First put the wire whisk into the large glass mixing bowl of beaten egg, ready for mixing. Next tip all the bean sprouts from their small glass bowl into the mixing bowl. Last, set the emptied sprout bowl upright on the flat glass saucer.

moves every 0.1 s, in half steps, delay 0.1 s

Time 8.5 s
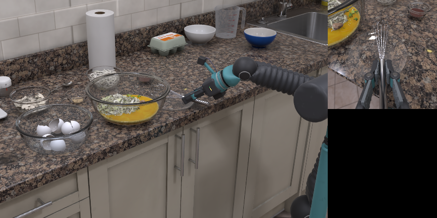C526 R522673628425559530537500593013e655675606

R501452502e497454500
R501444502e494454499
R500450500e497456500
R500456500e500456500
R500458500e500456500
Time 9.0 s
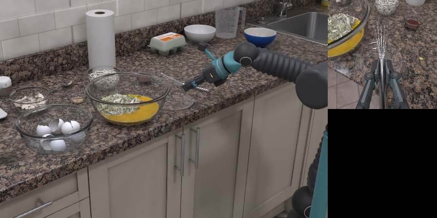C526 R522660628425559530537500593013e655664606

R500456500e500456500
R500462500e503456500
R500474500e504462499
Re504480499
R500498500
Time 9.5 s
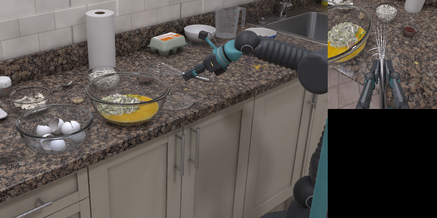C526 R522652628425559530537500593013e655654606

hold
hold
hold
R495488497499500496500
R488476492498502494500
